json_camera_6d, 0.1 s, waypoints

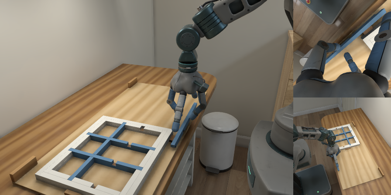R 135 57 862, 3 90 43, -92 -14 37, 24, tips 0 -21 158, 124 0 138, 0 22 157, -124 0 138. Camera 481, -3 -90 -43
{"arm": {"position": [0.135, 0.057, 0.862], "rotation": [-0.394, 0.403, -0.826, -0.918, -0.140, 0.370], "gripper": 0.024, "thumb": [0.000, -0.021, 0.158], "index": [0.124, 0.000, 0.138], "middle": [0.000, 0.022, 0.157], "ring": [-0.124, 0.000, 0.138]}}

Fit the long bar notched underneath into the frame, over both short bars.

{"arm": {"position": [0.135, 0.070, 0.869], "rotation": [-0.395, 0.403, -0.825, -0.918, -0.139, 0.372], "gripper": 0.023, "thumb": [0.000, -0.021, 0.157], "index": [0.124, 0.000, 0.138], "middle": [0.000, 0.022, 0.157], "ring": [-0.124, 0.000, 0.138]}}
